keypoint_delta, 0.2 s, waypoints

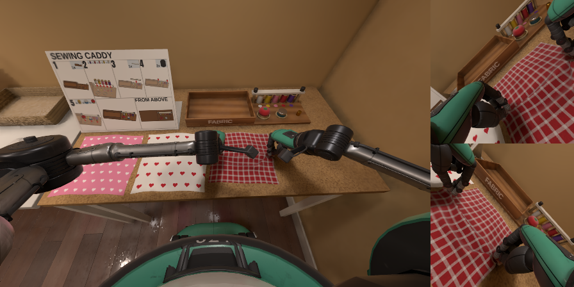R 212 456 274, 0 100 0, -36 0 93, 0, tips 15 51 120, 24 46 124, 5 47 122, -10 43 56, -22 42 51. L 12 455 271, 0 100 0, -14 0 -99, 0, tips 16 -50 122, 25 -56 126, 6 -52 125, -10 -41 66, -21 -39 60. Base. Camera 1294, 0 82 57, 100 0 0

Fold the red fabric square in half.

R500499501499501499499501499t501481503i501519502m501520503r500499504l501498504 L500500501497500480502500519t499523502i499489500m501485501r500500500l500500500 B500500500
